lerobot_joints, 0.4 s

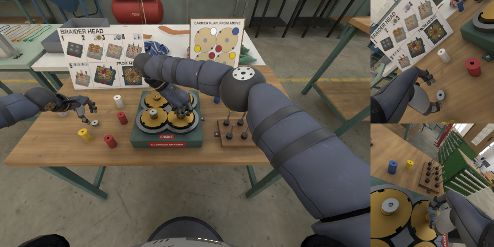R joints 90 -15 -105 43 89 -116 163, 551 19 112, 1 -2 -100, -29 -96 1, 18, tips 5 29 123, 25 58 124, 6 67 125, -10 43 57, -21 42 52. L joints 86 72 -104 96 63 -41 41, 570 419 60, 0 0 -100, -100 -4 0, 50, tips 15 -14 124, 24 -79 126, 6 -79 125, -10 -40 66, -21 -39 59. Torso joints 684. Base. Head 0 52. Camera 126 1 569, 62 0 -79, 0 -100 0
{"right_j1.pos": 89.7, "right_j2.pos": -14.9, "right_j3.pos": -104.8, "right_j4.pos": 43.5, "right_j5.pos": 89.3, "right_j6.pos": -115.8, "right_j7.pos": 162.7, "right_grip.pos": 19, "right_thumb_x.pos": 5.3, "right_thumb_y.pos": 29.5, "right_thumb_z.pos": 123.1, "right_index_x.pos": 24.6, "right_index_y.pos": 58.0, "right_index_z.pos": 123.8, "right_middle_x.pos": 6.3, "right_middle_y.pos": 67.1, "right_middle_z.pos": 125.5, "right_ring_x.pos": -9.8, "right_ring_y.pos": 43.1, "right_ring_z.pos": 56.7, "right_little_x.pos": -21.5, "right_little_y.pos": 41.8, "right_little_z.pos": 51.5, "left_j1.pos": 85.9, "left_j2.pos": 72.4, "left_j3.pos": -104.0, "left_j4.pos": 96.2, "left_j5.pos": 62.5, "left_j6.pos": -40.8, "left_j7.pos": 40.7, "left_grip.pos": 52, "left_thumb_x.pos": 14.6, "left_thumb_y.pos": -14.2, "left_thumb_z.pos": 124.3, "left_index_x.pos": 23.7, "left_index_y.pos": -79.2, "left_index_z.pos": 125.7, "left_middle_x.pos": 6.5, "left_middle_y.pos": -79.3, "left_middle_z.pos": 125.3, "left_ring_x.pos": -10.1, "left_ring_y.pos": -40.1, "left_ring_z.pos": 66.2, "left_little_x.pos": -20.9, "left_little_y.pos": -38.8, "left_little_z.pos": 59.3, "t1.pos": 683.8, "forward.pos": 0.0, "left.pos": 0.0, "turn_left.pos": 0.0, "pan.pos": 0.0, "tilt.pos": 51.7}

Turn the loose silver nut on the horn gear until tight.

{"right_j1.pos": 89.4, "right_j2.pos": -14.4, "right_j3.pos": -104.3, "right_j4.pos": 44.1, "right_j5.pos": 89.9, "right_j6.pos": -115.6, "right_j7.pos": 164.1, "right_grip.pos": 2, "right_thumb_x.pos": 28.4, "right_thumb_y.pos": 69.6, "right_thumb_z.pos": 103.1, "right_index_x.pos": 21.1, "right_index_y.pos": 44.7, "right_index_z.pos": 117.9, "right_middle_x.pos": 4.9, "right_middle_y.pos": 42.8, "right_middle_z.pos": 114.0, "right_ring_x.pos": -9.9, "right_ring_y.pos": 43.3, "right_ring_z.pos": 56.5, "right_little_x.pos": -21.5, "right_little_y.pos": 41.8, "right_little_z.pos": 50.5, "left_j1.pos": 85.9, "left_j2.pos": 72.5, "left_j3.pos": -104.0, "left_j4.pos": 96.3, "left_j5.pos": 62.5, "left_j6.pos": -40.9, "left_j7.pos": 40.8, "left_grip.pos": 52, "left_thumb_x.pos": 14.6, "left_thumb_y.pos": -14.0, "left_thumb_z.pos": 124.3, "left_index_x.pos": 23.3, "left_index_y.pos": -80.2, "left_index_z.pos": 125.7, "left_middle_x.pos": 6.4, "left_middle_y.pos": -80.2, "left_middle_z.pos": 125.2, "left_ring_x.pos": -10.2, "left_ring_y.pos": -40.1, "left_ring_z.pos": 66.0, "left_little_x.pos": -20.7, "left_little_y.pos": -38.8, "left_little_z.pos": 59.6, "t1.pos": 683.9, "forward.pos": 0.0, "left.pos": 0.0, "turn_left.pos": 0.0, "pan.pos": 0.0, "tilt.pos": 51.7}
